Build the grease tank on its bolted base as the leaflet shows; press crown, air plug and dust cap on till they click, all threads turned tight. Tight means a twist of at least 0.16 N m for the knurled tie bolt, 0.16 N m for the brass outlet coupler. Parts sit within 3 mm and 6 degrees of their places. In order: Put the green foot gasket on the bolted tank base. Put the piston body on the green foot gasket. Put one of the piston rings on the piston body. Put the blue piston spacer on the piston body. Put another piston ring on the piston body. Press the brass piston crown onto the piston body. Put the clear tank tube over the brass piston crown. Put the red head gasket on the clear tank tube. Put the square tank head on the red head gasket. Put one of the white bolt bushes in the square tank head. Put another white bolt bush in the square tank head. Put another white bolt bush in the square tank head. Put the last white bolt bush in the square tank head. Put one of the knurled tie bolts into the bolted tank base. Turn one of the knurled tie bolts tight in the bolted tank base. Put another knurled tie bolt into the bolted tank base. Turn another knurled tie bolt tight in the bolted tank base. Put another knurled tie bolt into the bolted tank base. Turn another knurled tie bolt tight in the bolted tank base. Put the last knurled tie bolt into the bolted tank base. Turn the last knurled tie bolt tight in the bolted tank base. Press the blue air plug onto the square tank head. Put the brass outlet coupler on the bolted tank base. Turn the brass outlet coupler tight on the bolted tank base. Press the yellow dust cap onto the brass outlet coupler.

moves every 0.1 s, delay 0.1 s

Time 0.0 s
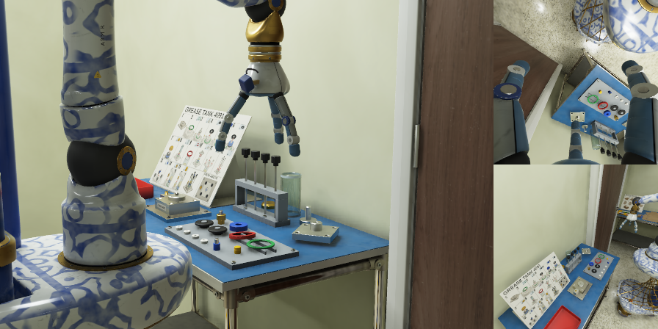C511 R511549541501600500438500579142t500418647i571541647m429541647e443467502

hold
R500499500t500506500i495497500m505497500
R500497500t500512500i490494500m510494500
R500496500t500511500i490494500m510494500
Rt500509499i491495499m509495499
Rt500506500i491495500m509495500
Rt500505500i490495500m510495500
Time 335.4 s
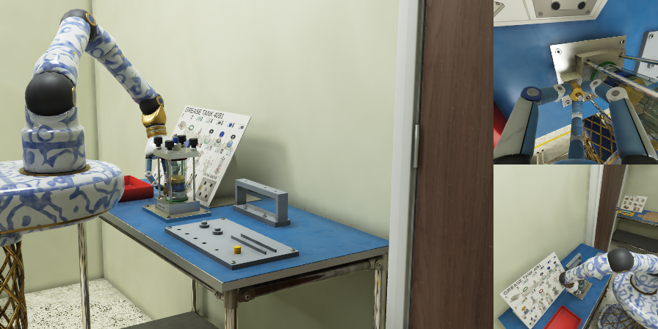C511 R444607714520593469492470405018t500485644i516509647m486511645e389494691

Rt500510496i477490486m518486488
Rt500503499i492497496m506494497
R500500499499499499500t500499500i501500500m500500501
R500501499498498500500t500499500m499500500
R500501499498496501500t500498500i501501500m499501500
R500501499497487504500t500498500i502501500m499501500
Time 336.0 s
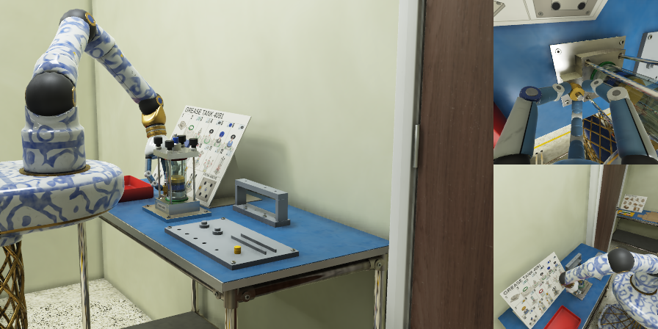C511 R444606714521592468493469405022t500483644i518509648m484512646e389494691

R500501499495476508500t500497500m498501500
R500500499492464513500
R499500500489454516500i501501499
R499500500489450517500m501500499
R500499500489449519500
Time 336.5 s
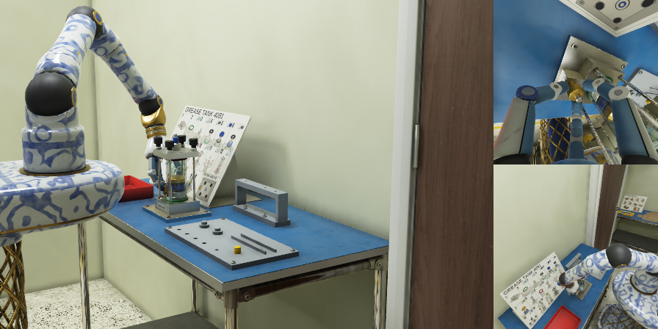C511 R444607714522592468548461421028t500480644i519510647m482513646e394492690

R500499499489449519500t500501500m501500500
R500500499489449518500i501500500
R500500500489449518500
R500500500489450518500i501501500m499500500
R500500499489449518500t500499500i502501500
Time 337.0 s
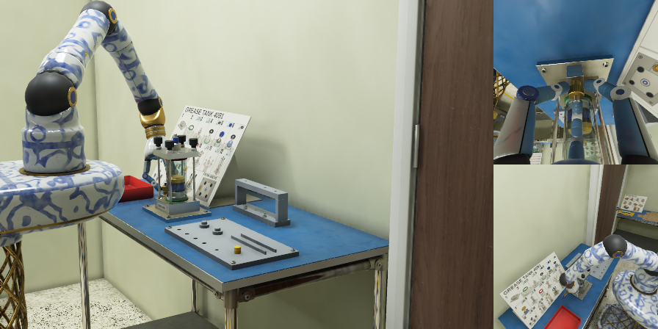C511 R443607713522592468598480509027t500481644i520511647m482513646e405488686

R500499499488449518500
R500499500488450518500t500498501i501501500m499499500
R501500500489450518500t500497502m498499501e523500492
R501500500489449519500t500497502
R500500499489450518500i499500500m498500501
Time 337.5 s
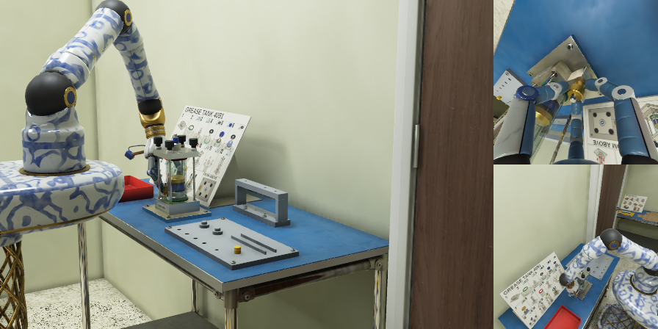C511 R443607713522592468545520587030t500478645i522512647m481512646e416488683

R500500500489449518500t500499501
R501500499489452517500t500498500
R501500500493471511500t500499500
hold
R499500500500499500500
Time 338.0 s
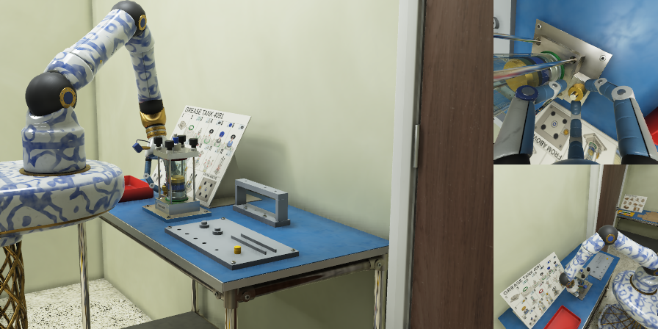C511 R444607713521592468459538583033t500476647i521512647m479512647e425489680

R500500499
hold
Rt500503500i497498500m502498500
Rt500505500i495497500m504497500
Rt500505500
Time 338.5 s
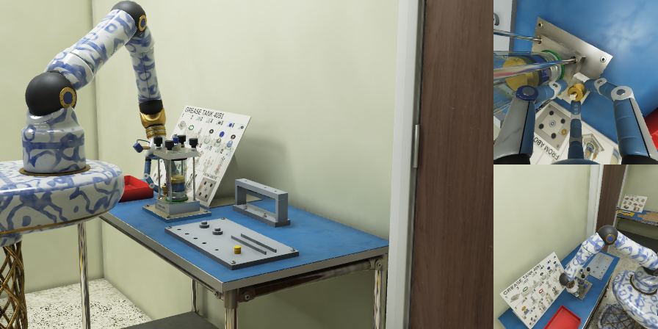C511 R444607713522592468459538582030t500477647i520512647m480512647e425489680

R500500500500501500500t500505500i495497500m504498500
Rt500505500i499500500m505498500
R500500500500501500500t500503498i495497497m505498498
R500500500501503499500t500511494i484491491m514492492
R500500500503511496500t500515492i479488488m519489488
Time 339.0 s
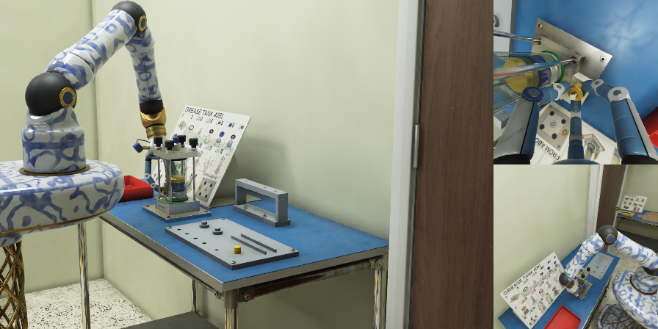C511 R444607713521592468460538583022t500481647i517510647m484510647e425489680

R499500500505520493500m518489489
R499499500507534488500i480490489
R499499500510546483500
R499499500511550482500t500515492i479490488m518488488
R500499500511552482500i480491489
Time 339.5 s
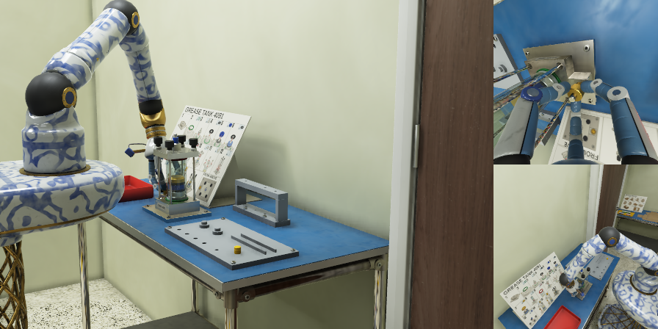C511 R443607713521592468523527594020t500483646i516508646m484509647e420488682

R500499500511552481500t500517492i478490488m522486485
R500500500511551480500t500517492i476490487m523485484
R500500500511552480500t500512495i481493491m518487488
R500499500511552481500m519486487
R501500500511551481500i480493490
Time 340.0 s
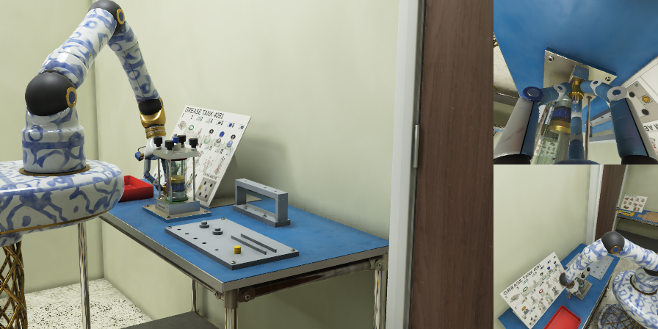C511 R443607713520593468595489530019t500485645i516508646m484511647e409488685

R501500500511551481500m519484486
R501500500510551481500t500512495i477492488m521482484
R502500500510552480500t500513494i474490485m524481481
R502500499510551480500t500515493i472489482m526479479
R502500499511551480500t500514493
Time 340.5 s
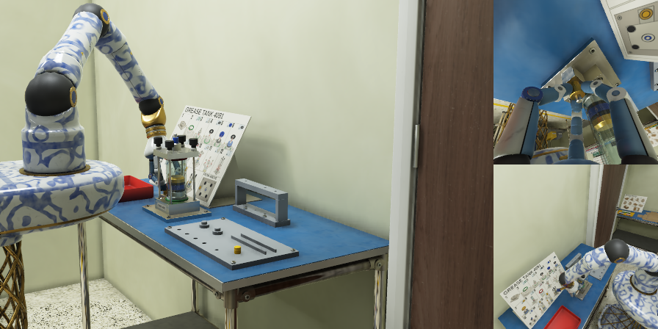C511 R443607714520593468566463434018t500486644i515509647m484511647e399490689

R502500498510551481500i472488481
R501500498509548482500m524480481e483509505
R501500499506529488500
R501500499502509495500t500512495i473492483m520482485
Rt500514494i471491482m521481484
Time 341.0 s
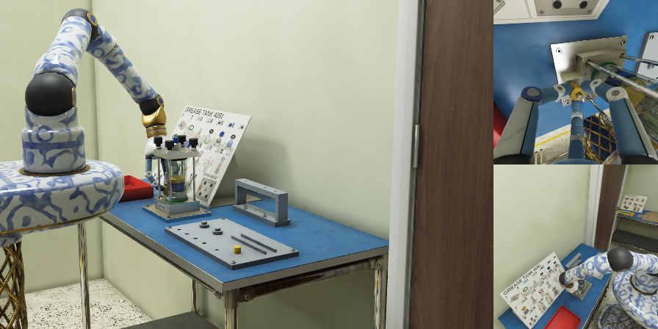C511 R443607714520593469492470405018t500485644i516508647m486511645e390493691

Rt500515493i470490480m522480483
Rt500512495i477490486m518486488
Rt500504498i492497496m507495497
Rt500499500i501500500m500501500
R501501499499499499500t500499500i501501500m499501500
R500501499498496501500t500498500i502501500m499501500
